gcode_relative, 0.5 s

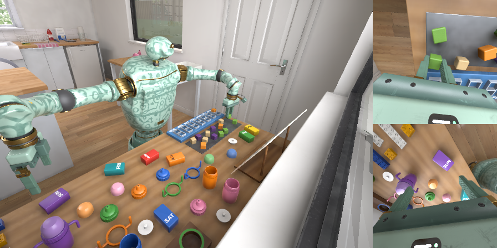R 417 -709 983, 1 0 -100, -87 49 0, 110. L 525 292 847, 1 0 -100, -20 -98 0, 27. Base. Camera 991 -730 1411, -54 66 -51, 76 65 4

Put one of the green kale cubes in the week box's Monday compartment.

T2 G91 G1 X-71.9 Y0.0 Z30.7 A-0.2 B0.1 C8.3 S21.0
